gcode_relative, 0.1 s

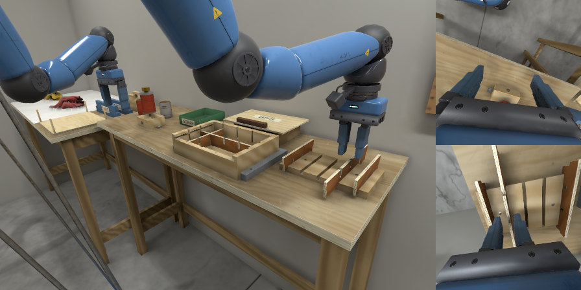R 526 -437 925, 0 0 -100, 20 98 0, 25. L 467 344 982, 0 0 -100, 0 100 0, 94. Base. Camera -67 -489 1172, 75 54 -38, 56 -83 -6

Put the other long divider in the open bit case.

T1 G91 G1 X0.1 Y-0.1 Z-0.4
